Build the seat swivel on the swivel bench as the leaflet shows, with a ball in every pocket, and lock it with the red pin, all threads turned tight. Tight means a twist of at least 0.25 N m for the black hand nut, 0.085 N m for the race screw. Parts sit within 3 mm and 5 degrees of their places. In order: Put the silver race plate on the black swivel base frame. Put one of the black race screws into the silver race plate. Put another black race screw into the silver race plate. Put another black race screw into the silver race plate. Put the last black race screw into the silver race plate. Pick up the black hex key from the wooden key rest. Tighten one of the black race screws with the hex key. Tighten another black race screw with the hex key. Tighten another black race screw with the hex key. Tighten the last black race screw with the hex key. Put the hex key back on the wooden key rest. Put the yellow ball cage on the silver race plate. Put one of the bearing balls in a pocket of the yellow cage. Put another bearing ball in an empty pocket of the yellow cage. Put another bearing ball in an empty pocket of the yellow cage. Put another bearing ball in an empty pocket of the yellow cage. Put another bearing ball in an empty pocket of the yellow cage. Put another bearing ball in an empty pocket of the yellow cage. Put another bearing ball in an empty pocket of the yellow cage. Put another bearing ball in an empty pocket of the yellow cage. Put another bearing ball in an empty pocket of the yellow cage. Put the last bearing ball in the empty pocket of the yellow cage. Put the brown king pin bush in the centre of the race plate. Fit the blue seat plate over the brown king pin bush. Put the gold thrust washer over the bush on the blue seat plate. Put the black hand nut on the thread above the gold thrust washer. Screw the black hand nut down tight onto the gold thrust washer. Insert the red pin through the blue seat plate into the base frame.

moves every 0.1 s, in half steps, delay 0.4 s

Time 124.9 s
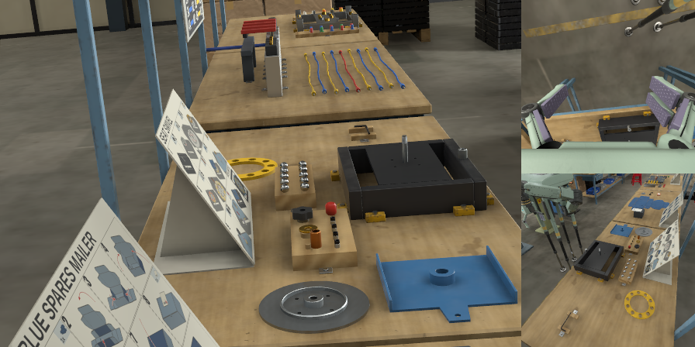C517 R693590711500600500484500401120e637558646

hold
B502498501
B506494502
B511489503
B517483505
B523477508
B527473509
B531469510
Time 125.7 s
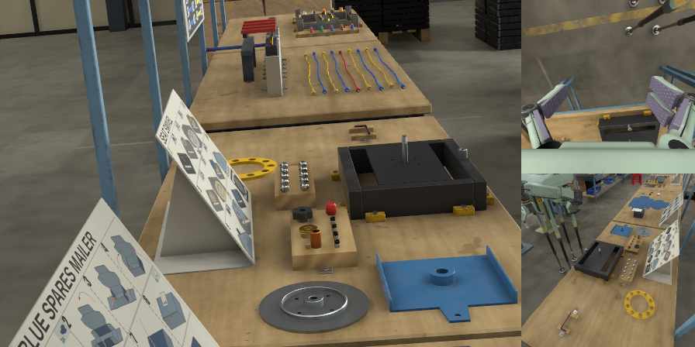C517 R691590713500600500485500401120e635558649

B535466511
B538463513
B541460514
B541460513
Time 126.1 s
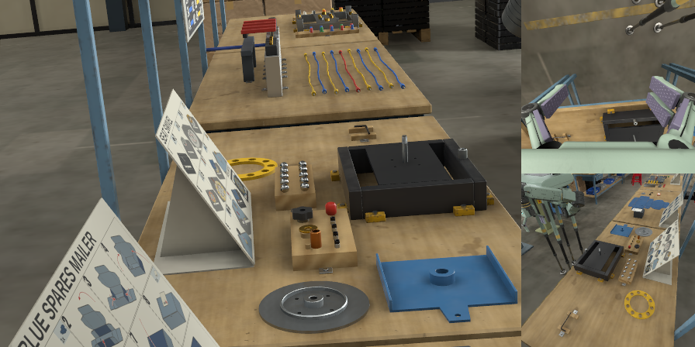C517 R678590724500600500487500401120e624558658

B541459513
B542458514
B540460514
B538463513
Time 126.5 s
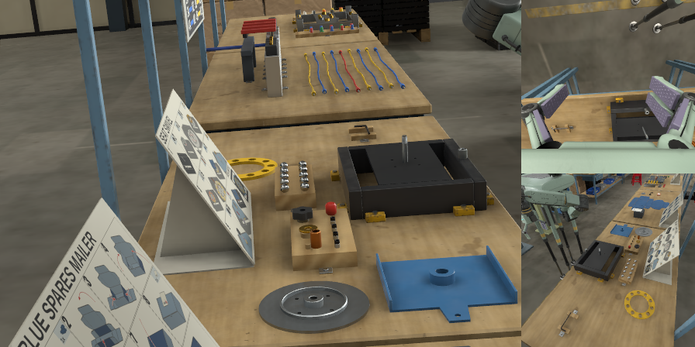C517 R658590741500600500491500400120e607558672

B536465512
B533468510
B529471509
B524476508
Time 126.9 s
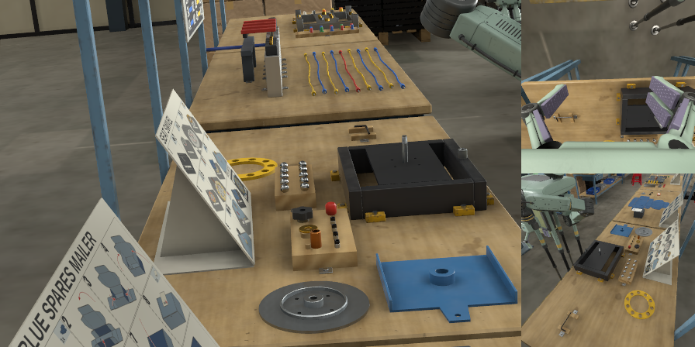C517 R638590756500600500495500400120e589558686

B519481506
B513487505
B508492503
hold
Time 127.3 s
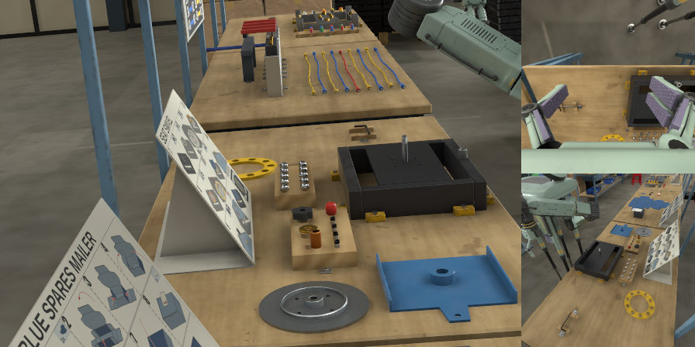C517 R621590769500600500499500400120e576558696

hold
hold
hold
hold
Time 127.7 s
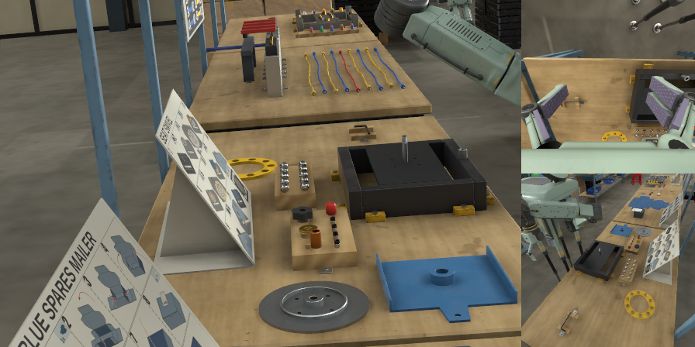C517 R617590771500600500499500400120e571558699

R491504486
R480510466
R463520440
R447528415
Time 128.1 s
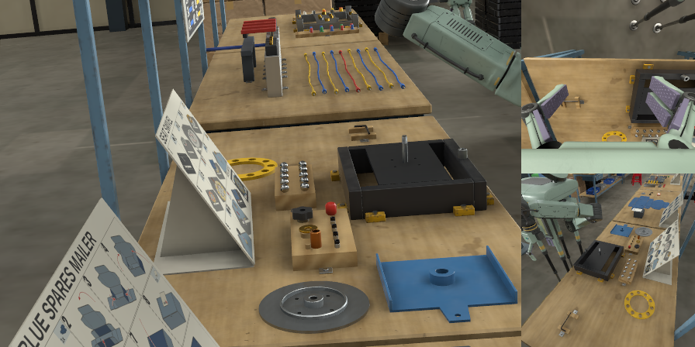C517 R617590771500600500499500400120e572558698

R438532402
R433534395
R430536389
R432536391e490532365
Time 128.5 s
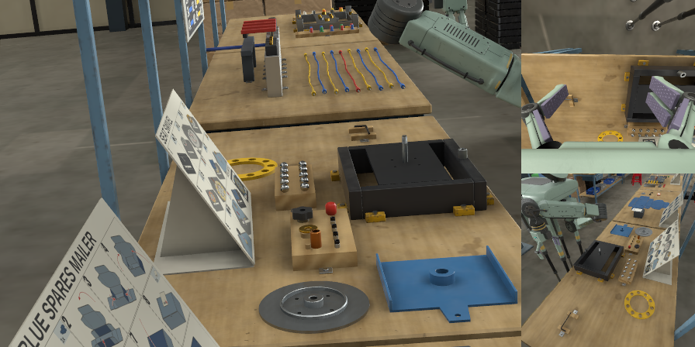C517 R608595756500600501499501400120e564562685

R433536392e510516354
R433534389e528510348
R432534391e544508352
R433534395e556508362
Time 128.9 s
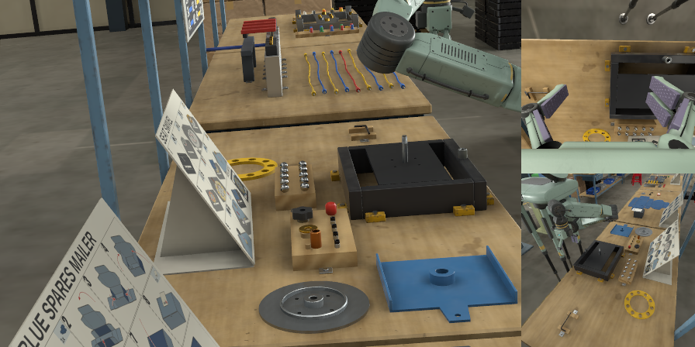C517 R593603732500600501499501400120e558572658

R435534396e567506374
R441532407e568504394
R461532438e545510435
R480530469
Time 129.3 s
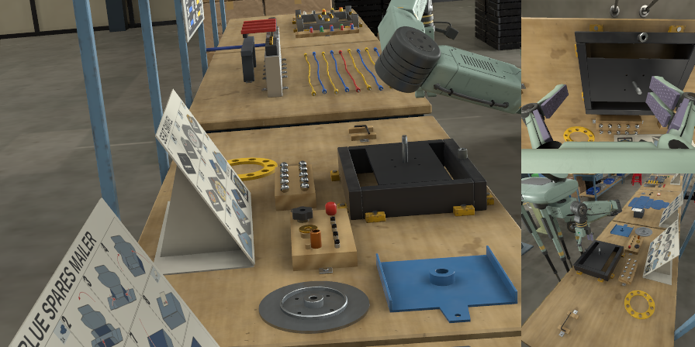C517 R580609711500600501499501400120e567575626

R492518491
R499506499
hold
hold
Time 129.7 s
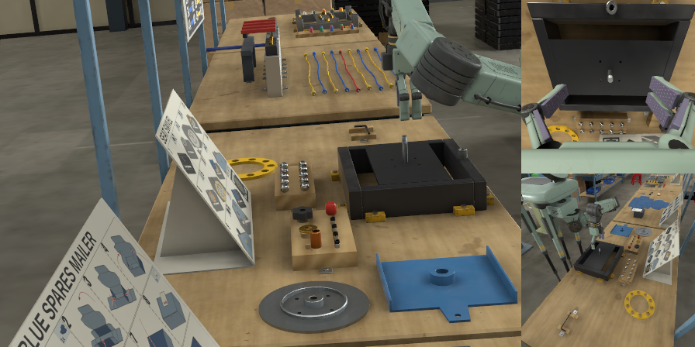C517 R571616697500600501499501400120e577578610

hold
R494502486500498500500
R487506467500494500500e534492468
R472510438500490500500e559490446
R463514413500486500500e573506431
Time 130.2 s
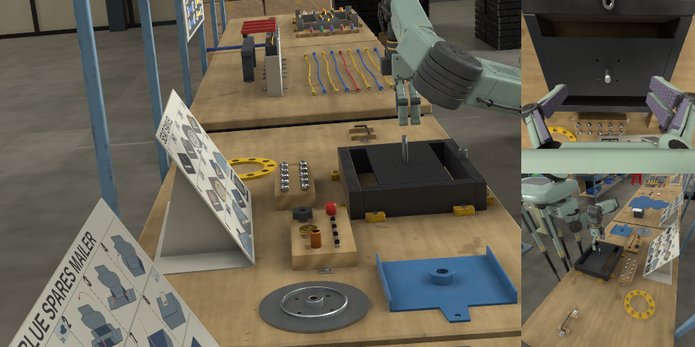C517 R571617697500600500499500400120e576578609

R455518398500484500500e585502431
R450520388500482500500e587506438
R450520385499482501500e582512447
R451522384499482501500e580502459
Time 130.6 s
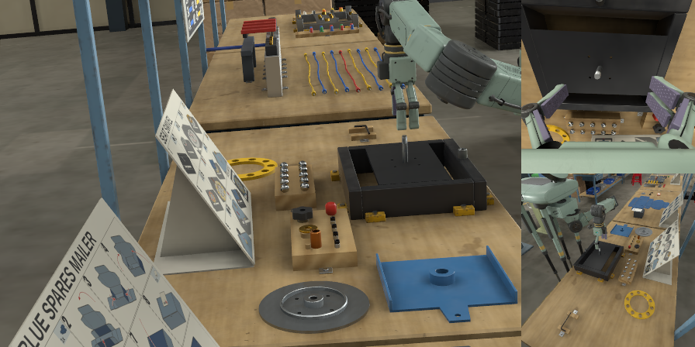C517 R567619687500600500505500400120e587578599

R451520387497482500500e566502468
R451520384497482500500e552514474
R450522385500482500500
R450522385499482501500
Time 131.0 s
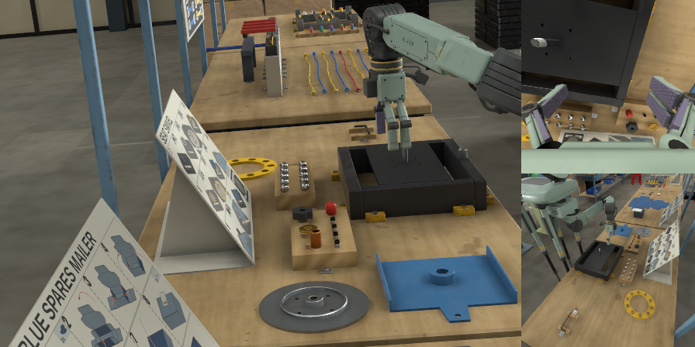C517 R556623663500600501517501402120e606580587

R450520388499482501500
R448520387497482500500
R448520387497482500500
R450520388499482501500
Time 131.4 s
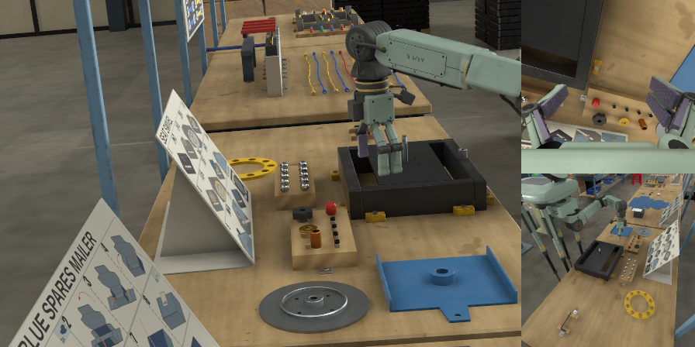C517 R544628635500600501532501405120e615585582

R448522387499482501500
R447522388499482501500
R447520388496482502500
R448520390496482502500
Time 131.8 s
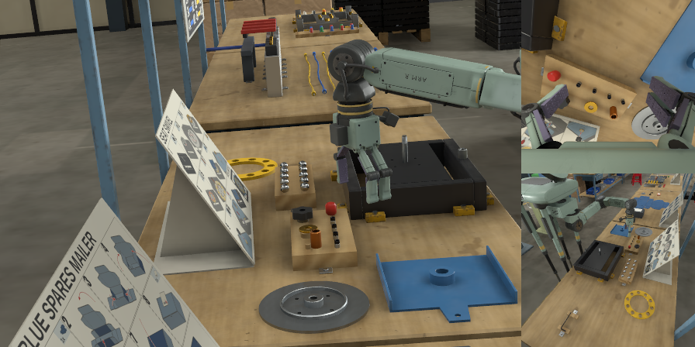C517 R535632613501600501543500410120e617588581

R448520390499482501500
R448522390499482501500
R447520394496482502500
R454520408496486502500
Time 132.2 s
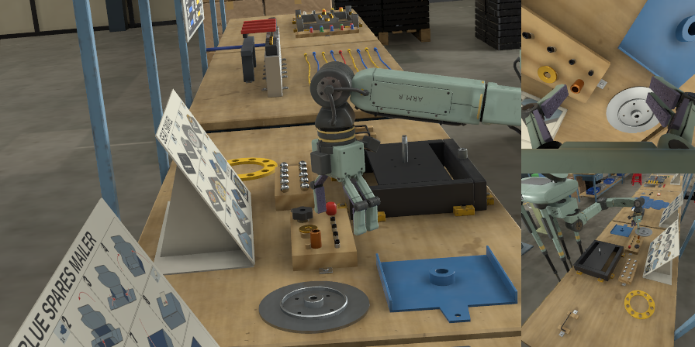C517 R524637588501600501555500416120e611591582

R470522441497490503500
R483526471
R490516493
R494506500497500500500
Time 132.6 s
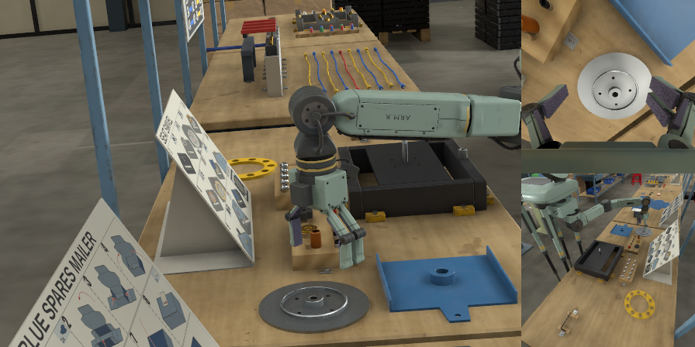C517 R513642562501600501566500425120e597593588

hold
hold
hold
R497508506
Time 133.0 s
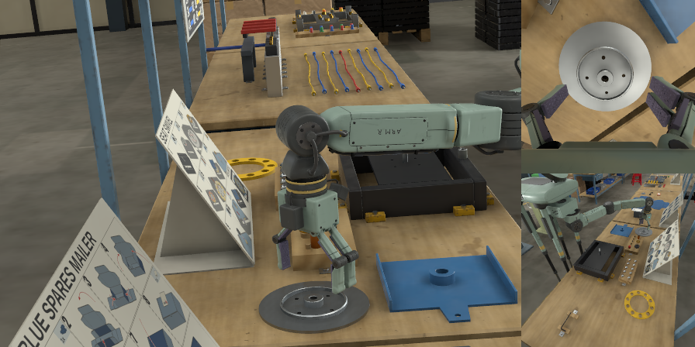C517 R510645558500600500568500427120e594595590

R498518509
R499538507
R500550503
R499544501
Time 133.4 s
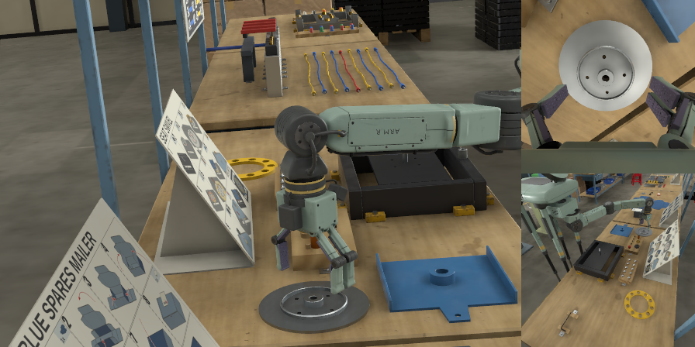C517 R510645558500600500568500427120e594595590

R499528501
R500514500
hold
R500500500
